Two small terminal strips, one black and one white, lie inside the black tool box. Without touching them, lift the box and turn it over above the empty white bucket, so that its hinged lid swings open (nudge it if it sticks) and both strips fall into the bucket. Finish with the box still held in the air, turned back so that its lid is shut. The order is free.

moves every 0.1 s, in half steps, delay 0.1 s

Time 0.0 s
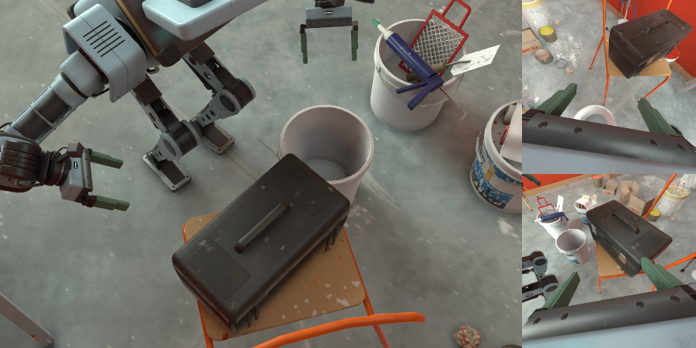C560 R424783409578562511527482405110e343805439 L539793501506568427400506498110e567810587

hold
R500506491503500496500 L501504493499504503500
R500518475507502492500 L503508480499508507500
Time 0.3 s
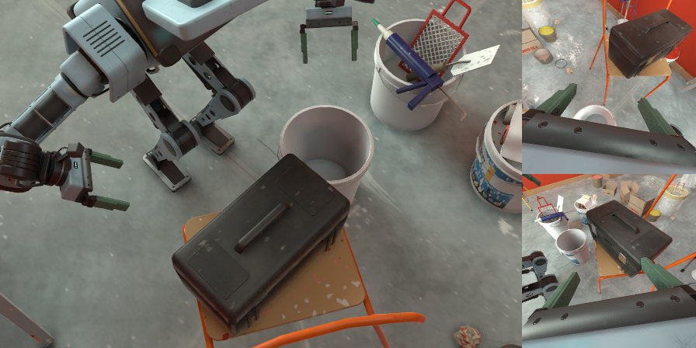C560 R424783409578562511527482405110e343805439 L539794501505568427400506498110e567810587

R498536455511502487500 L506516462499514514500
R498552439515504482500 L510524448497520520500
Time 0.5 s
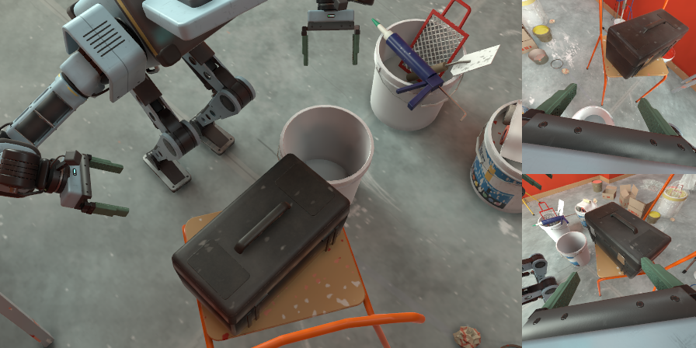C560 R424785405580558512526484405110e343806439 L539795498500568426400503502110e567811587

R498562430516506480500 L511530441495524524500
R498566428516506480497 L511534441493524525497
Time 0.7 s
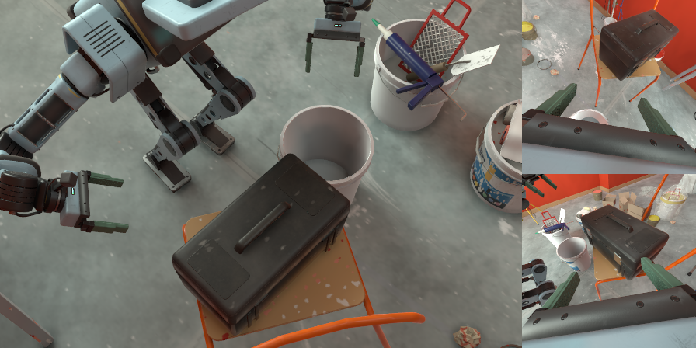C560 R424791398584552514523489403110e343809440 L540798492489567426401494510110e565814585

R500566427516506480500 L511536441490522524500
R503564427516508480500 L510538444489520525500
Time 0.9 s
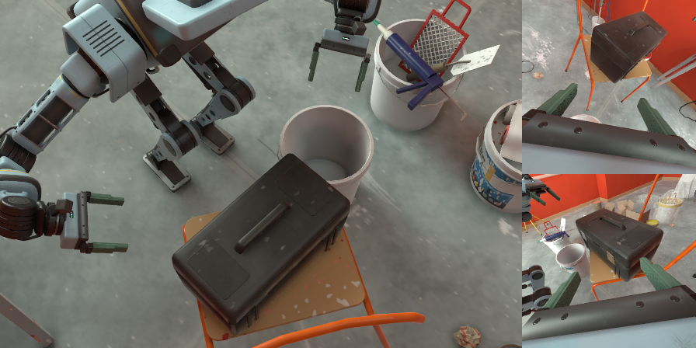C560 R424798390588544516521493402107e344812441 L541802485476563426403486520107e563819583

R506560425515508482500 L507540443489520525500
R509556426516506484500 L504542445488520523500
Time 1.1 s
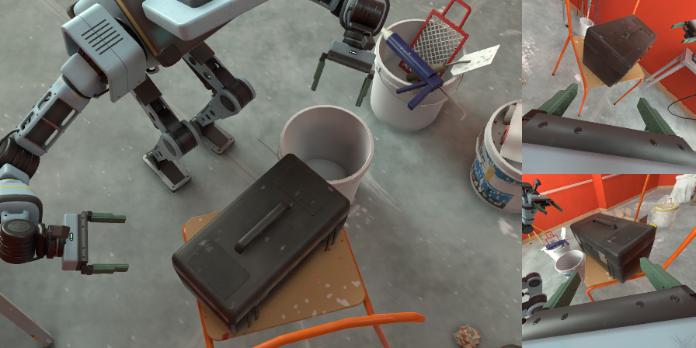C560 R425806380593534516517499402107e347814439 L542807478462556426408476530107e559825579

R513552426515506487500 L501546444486520524500
R516550431515504489500 L501548444485520527500
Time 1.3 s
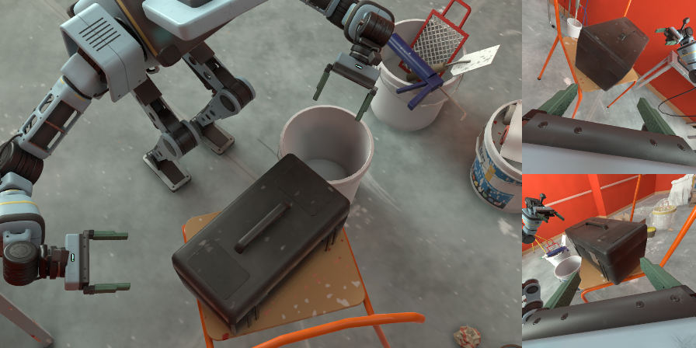C560 R426812372595528516516504401107e351813435 L542812472451548427413469538107e556829575

R525548438515502489500 L495550443485518527500
R534546446515502489500 L492548440484516525500
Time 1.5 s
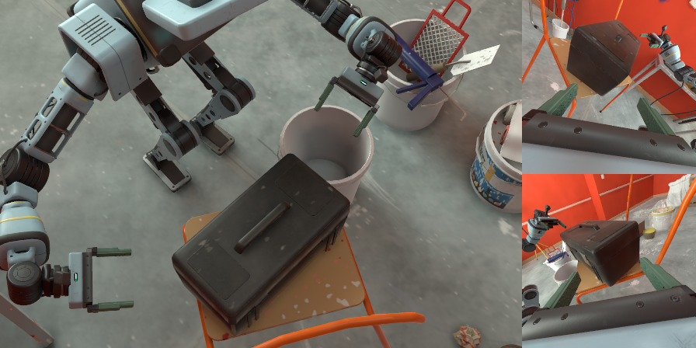C560 R428817365596523517515509402107e357813430 L542818466441539429419463546107e552833570

R550544458517498490500 L482550435482514526500
R568542471516494491500 L472550431482514526500
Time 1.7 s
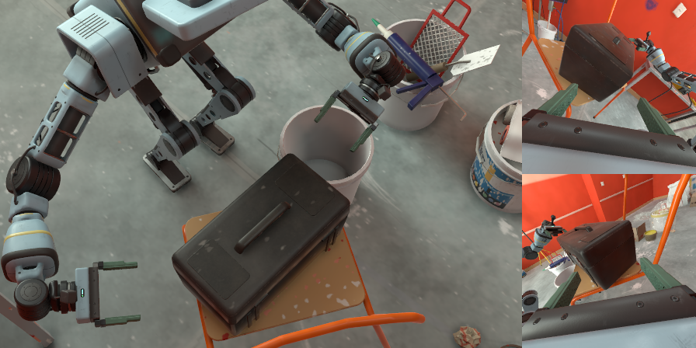C560 R433822361596518519517515402107e366815426 L539823459434528430426458553107e548836563

R571530483512492493500 L470542439485510522500
R562518493509492495500 L474530453488506516500
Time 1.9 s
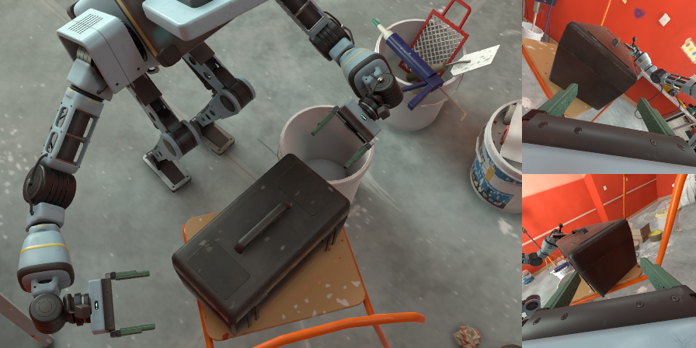C560 R439825359596515522519518404107e371816424 L537827453429520432432456558107e545837560

R538508499505496497500 L483518473493502508500
R517502502502498499497
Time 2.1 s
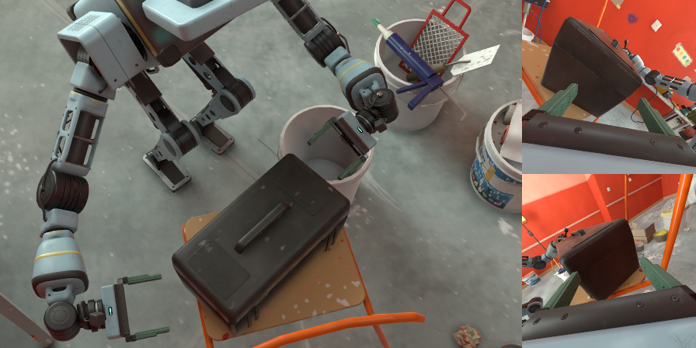C560 R446827358596512525523521405107e380816420 L533830449427513433435455561107e541839554

R503500501501500502497 L499500498500500500497
R497500499500500500497 L500498500500500500497
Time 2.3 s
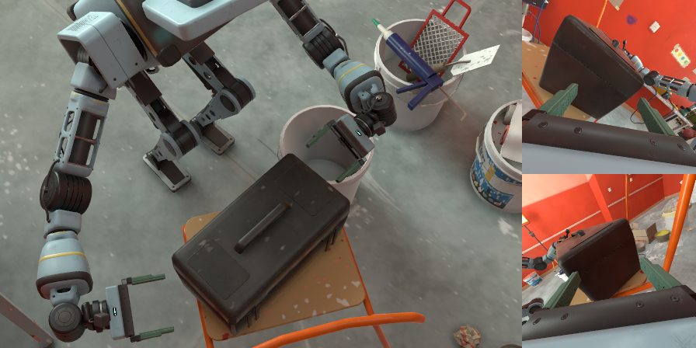C560 R446827358596513526523521405107e381816420 L533830448427513433435455562104e541839554

R497500499500500500500 L500500500
hold
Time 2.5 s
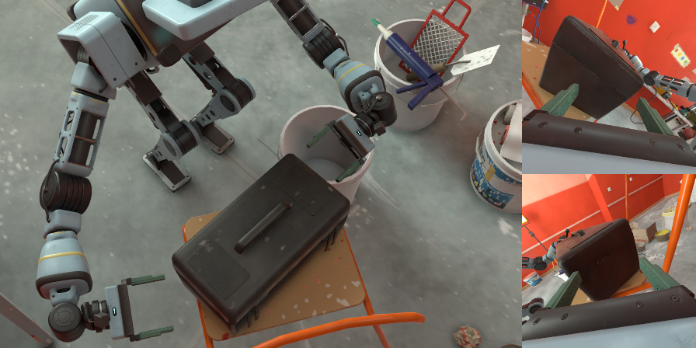C560 R446827358596513526523521405104e381816420 L533830448427513433436455562104e541839554

hold
R500500500
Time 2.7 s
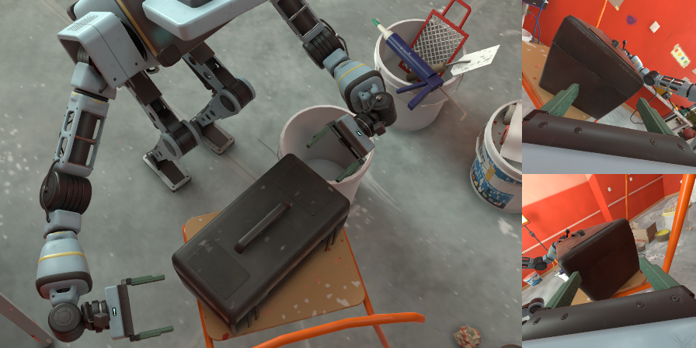C560 R446827358596513526523521405104e381816420 L533830448427513433435455561104e541839554

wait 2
R511500508 L485508481
R523502512 L470516464
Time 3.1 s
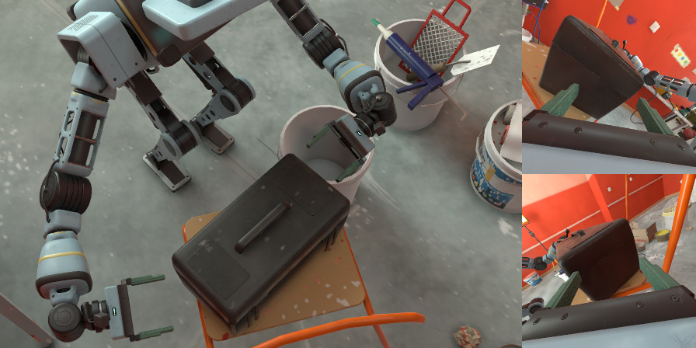C560 R446827358596513526523521405104e381816420 L533830448427513433435455561104e541839554

R523502512 L467516461
R519500513 L473512469
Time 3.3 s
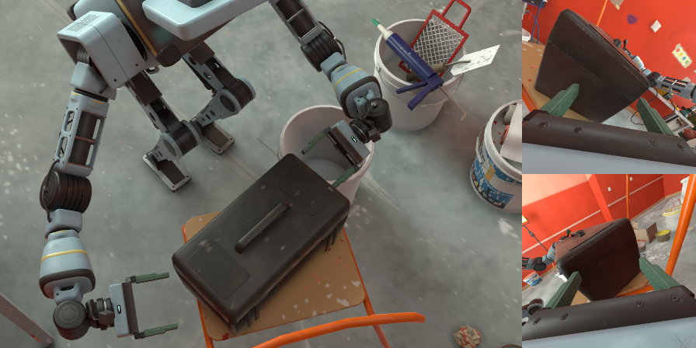C560 R450827360596513526523521405104e380818421 L528833443427513433436455562104e538839549

R518500515 L479508475
R519502517 L479502480
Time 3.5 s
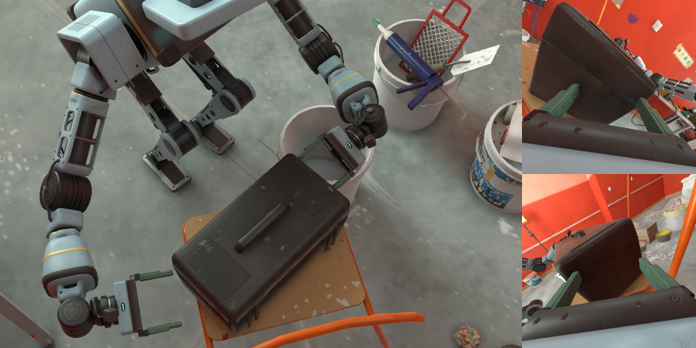C560 R451827362596513526523521405104e380819422 L527833441427513433436455562104e537839548

R522500522 L482500480
R522500527 L483500482
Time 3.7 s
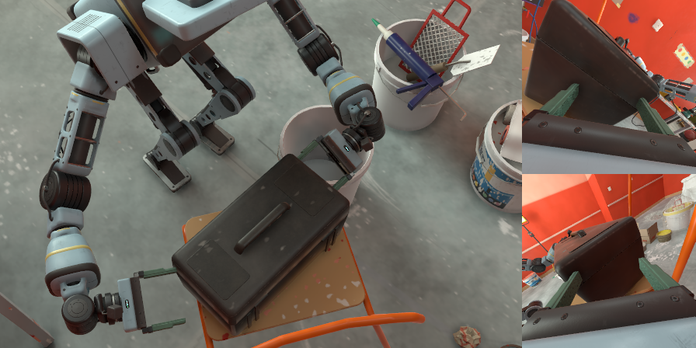C560 R452827363596513525522521405102e379820423 L525834439427513433436455562104e536838547

R521502534503494501503 L483500482499500503500
R519504542506490503500 L482500485496502505500
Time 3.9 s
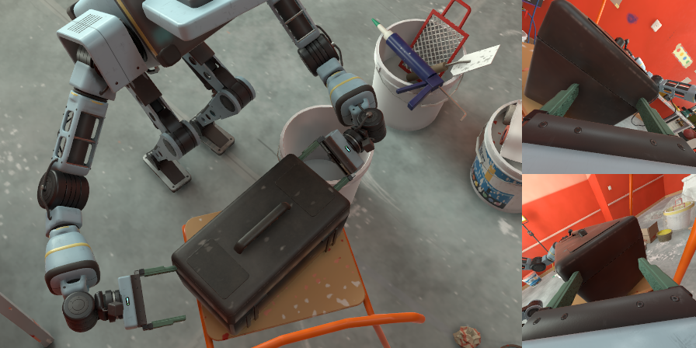C560 R452827366595514528525521405102e377821424 L526834439425511434437455564104e536838546

R518508556513484507500 L484500488493502508500
R516510569517482509500 L485500490490502510500
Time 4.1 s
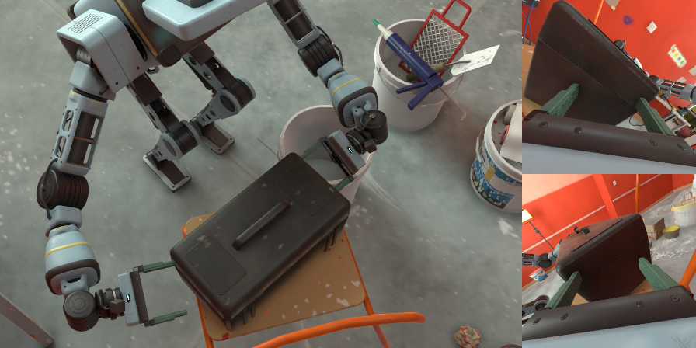C560 R452828370592515535531525408102e377821424 L527834440423506436441455567104e536837545

R516510578519482510500 L486500492491502512500
R516510581521482509500 L487500493491502512500
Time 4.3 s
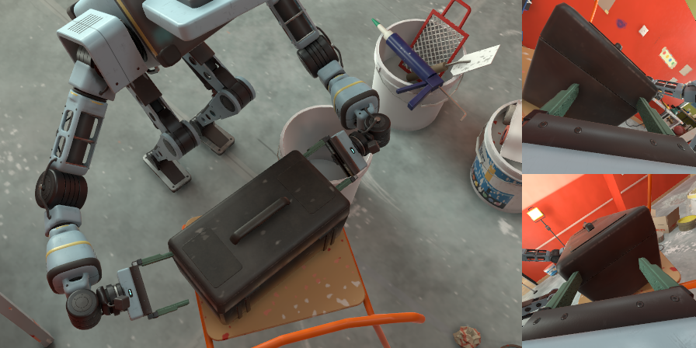C560 R451829377588516545538531413103e375821425 L528833441421499439446455571104e536837543

R519512579523484508500 L490500494491500512500
R522510575521488509500 L493502495492498511500
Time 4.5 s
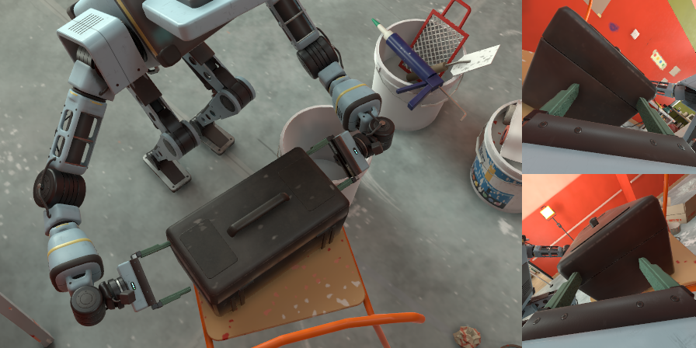C560 R450829383584515552544537418104e375822425 L529833442419494441450455574104e536836542

R526508563515494506500 L492500498495496507500
R527504549506498503500 L492500498497496504500
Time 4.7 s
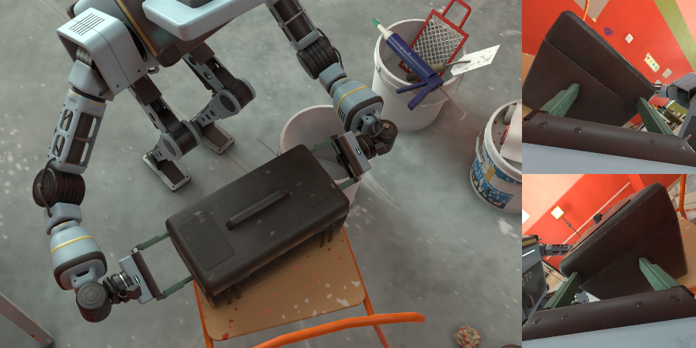C560 R450830390581512558548543424104e373824428 L531834444419487443454455576104e536836542

R525504536 L486500492
R522504527504498503500
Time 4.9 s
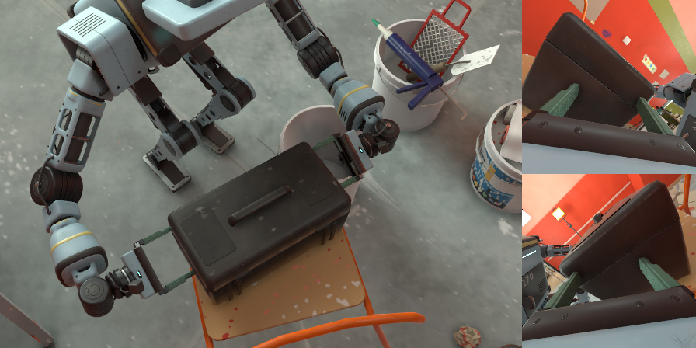C560 R451830392581512557547544423105e371824429 L532834446419486443454455577104e536835542

L477500483502494499500
hold
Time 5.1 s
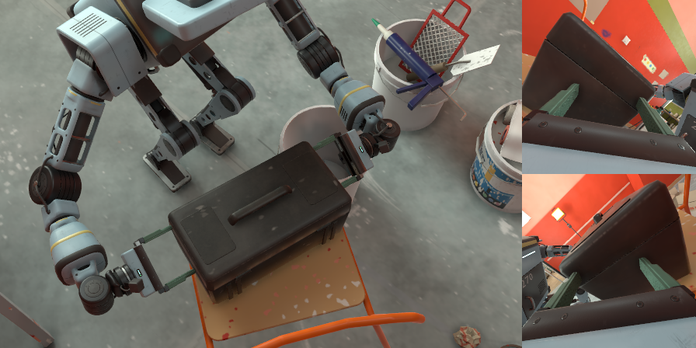C560 R451830392581512557547544423105e370824429 L532834446419486443454455577104e536836542

hold
R526504522 L473502476500500500500
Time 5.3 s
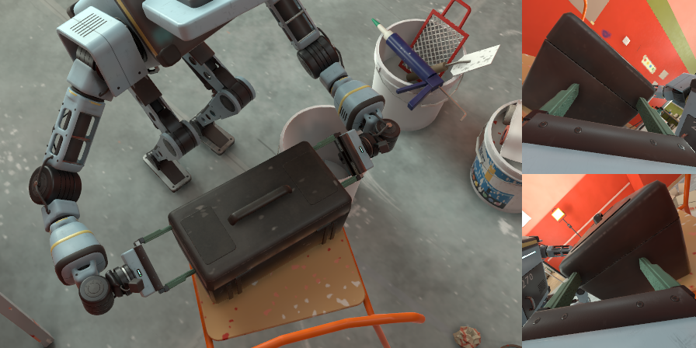C560 R451830392581512557547544423105e370824429 L532834446419486443454455577104e536836542

R530504525505496504500 L467500475499504503500
R532502524510494506500 L465498474506504506500
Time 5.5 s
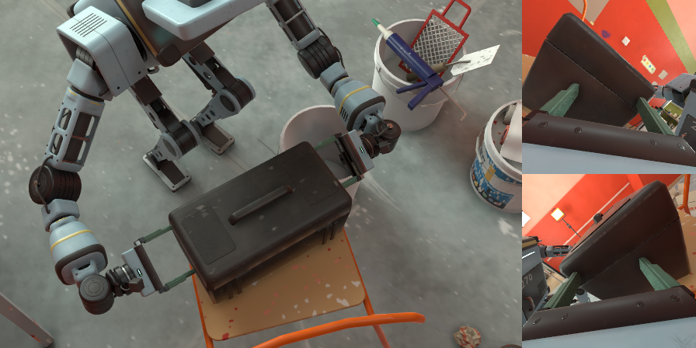C560 R451830392582512556547544423105e370824429 L533834445419485444455455577104e536835541

R532500521517494509500 L463496475512504509500
R534500520522494511500 L463496475516504512500
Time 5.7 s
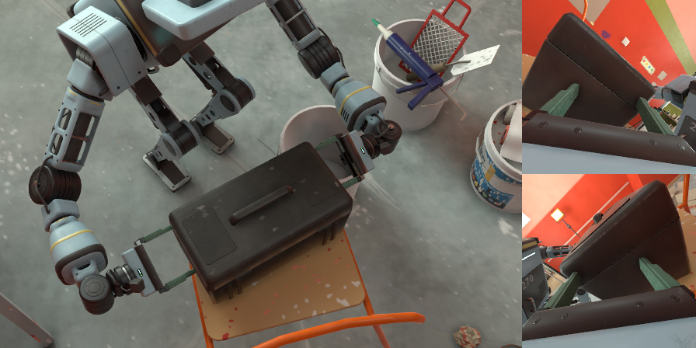C560 R451829392581512557545547425105e371824429 L533833445419485443456452576104e537834541

R532502521523494512500 L462496478517504514500
R532504521 L462496478513504511500
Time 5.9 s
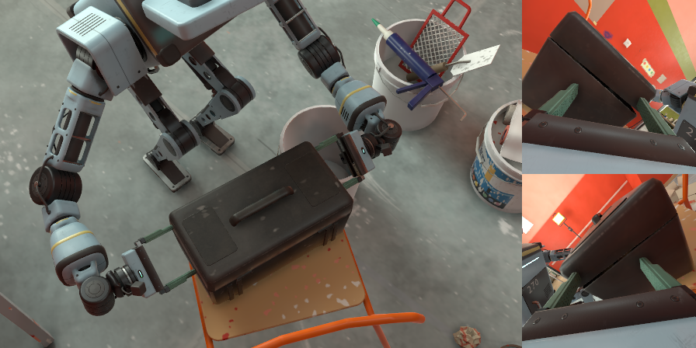C560 R452829391581511557544553428107e371823428 L533832444420485442457446573107e537834541

hold
hold
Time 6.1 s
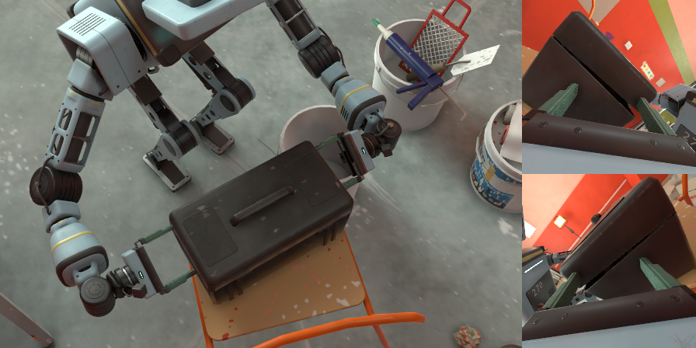C560 R452828391581511558543555428107e372823428 L533832444420486442458444572106e537834541

hold
R511510512506494503500 L478500494
R494510501 L495500503
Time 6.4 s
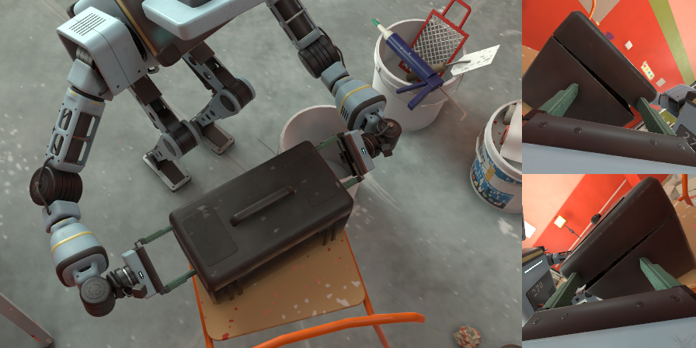C560 R452829391581511558544555429104e372823428 L533832444420486442458444572104e537835541

R485510497 L505500509
R482504489 L510500510
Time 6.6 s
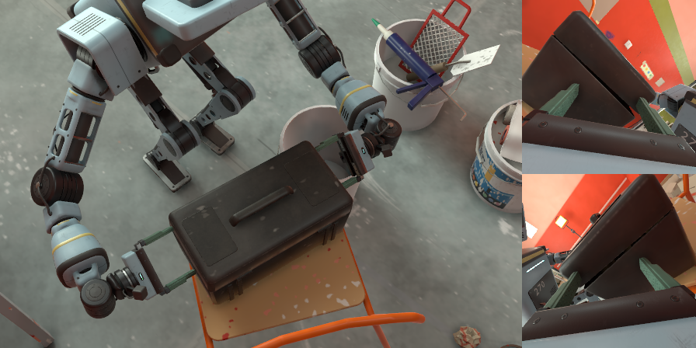C560 R451830391580511559544557430105e372823427 L533832445419486443459444572104e537835542

R496512484493498495500 L512498509497502504500
R512524480482498489500 L505500504494502506500
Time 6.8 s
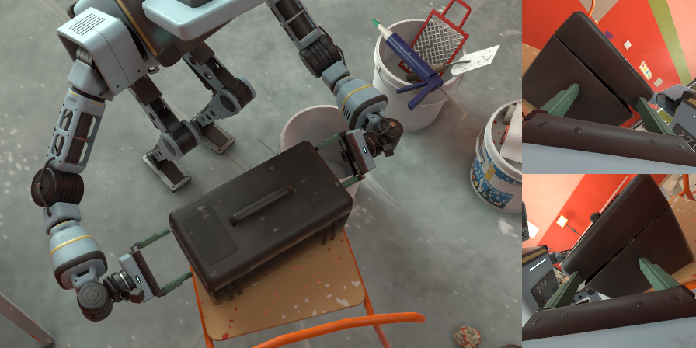C560 R449830390580511560545556430105e373823427 L535832446419485443460443572104e537834542

R517532477479496487500 L501500502492502507500
R516530475478498485500 L501500502491500505500
